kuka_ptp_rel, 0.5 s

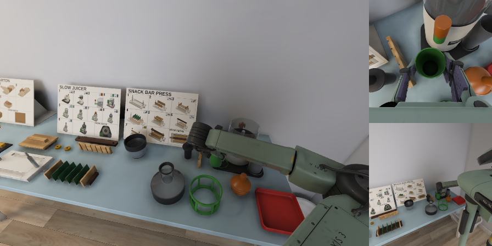R joints 39 97 -90 125 -122 93 101, 733 123 105, 60 -15 -79, -24 -97 0, 55. Torso joints 618. Base. Camera 235 39 605, 73 36 -58, 45 -90 0

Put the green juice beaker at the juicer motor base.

PTP_REL {A1 2.01, A2 -1.21, A3 -1.62, A4 -3.56, A5 -1.77, A6 -3.92, A7 -3.95}
GRIP(45.7)
